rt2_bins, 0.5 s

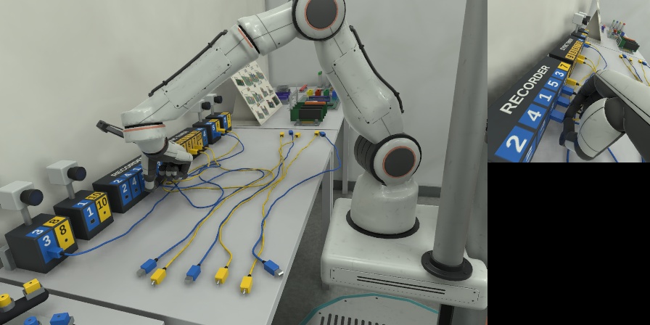R 653 81 33, 36 -7 -93, -1 -100 7, 0, tips 24 56 155, 26 76 157, 10 63 98, -14 59 87, -30 57 79. Base. Camera 86 826 429, 35 -87 -36, -94 -34 -8

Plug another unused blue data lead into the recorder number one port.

0 124 125 128 130 127 126 254 126 119 132 126 137 132 128 128 128 128 128 128 128 129 127 128 128 128
